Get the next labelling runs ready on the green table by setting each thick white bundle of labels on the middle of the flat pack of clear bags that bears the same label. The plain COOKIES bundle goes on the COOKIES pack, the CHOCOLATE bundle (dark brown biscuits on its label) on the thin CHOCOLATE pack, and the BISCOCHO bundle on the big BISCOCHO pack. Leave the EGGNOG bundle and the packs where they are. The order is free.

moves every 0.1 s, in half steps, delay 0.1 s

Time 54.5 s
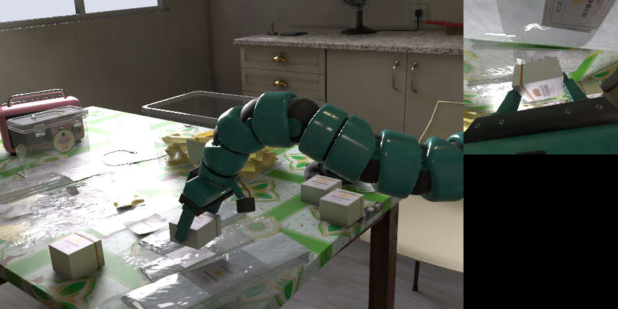C518 R475614482462588527442500419072e548568440

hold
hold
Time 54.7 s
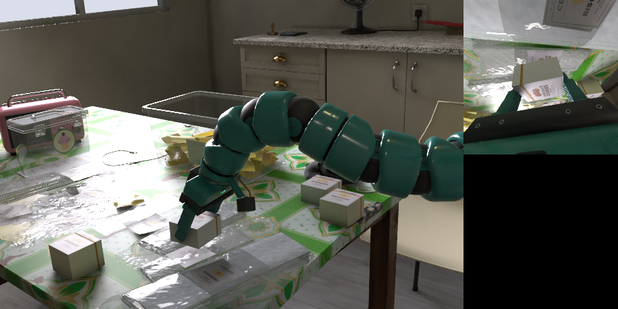C518 R475614482462588527442500419072e549568440

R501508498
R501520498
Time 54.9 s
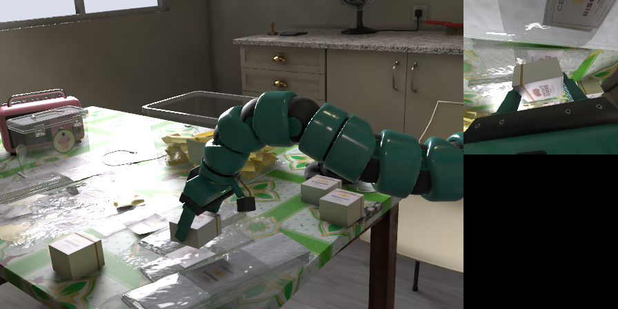C518 R475615482462588527442500419072e549569440

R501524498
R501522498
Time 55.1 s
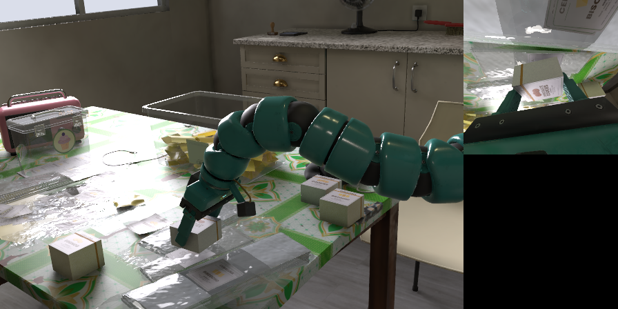C518 R475618482462588527442500419072e549570440

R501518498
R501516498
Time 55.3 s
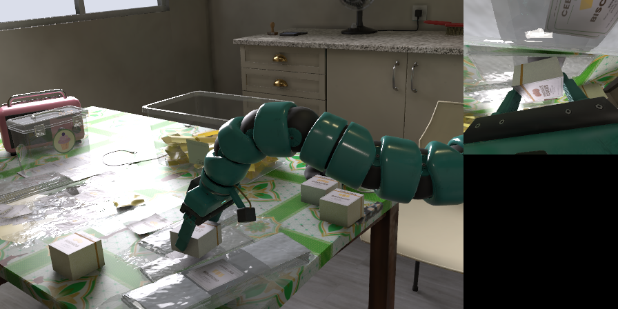C518 R475620482461588527442500419072e549572440

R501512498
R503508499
